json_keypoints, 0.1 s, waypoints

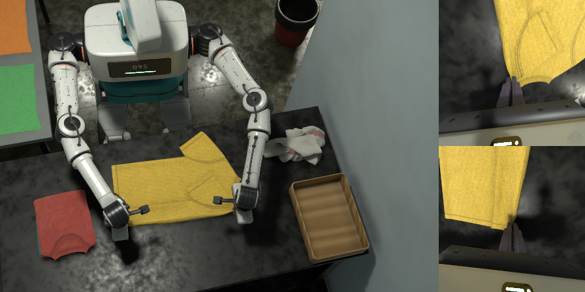R 589 -105 21, -17 0 -98, 98 3 -17, 3. L 578 287 20, -17 0 -99, -99 -3 17, 4. Base. Camera 1182 7 1882, -41 12 -90, 13 99 7
{"right": {"points": [609.7, -105.0, 139.0, 577.3, -105.7, 22.9, 600.3, -105.1, 18.8]}, "left": {"points": [598.5, 286.9, 138.7, 566.7, 287.1, 22.4, 590.1, 287.8, 18.4]}, "base": [0.0, 0.0, 0.000]}

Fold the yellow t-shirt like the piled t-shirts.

{"right": {"points": [609.4, -105.1, 138.4, 578.7, -105.8, 22.0, 598.3, -105.3, 18.5]}, "left": {"points": [599.6, 287.9, 138.3, 569.2, 288.1, 21.7, 589.6, 288.7, 18.2]}, "base": [-0.2, 0.0, 0.000]}
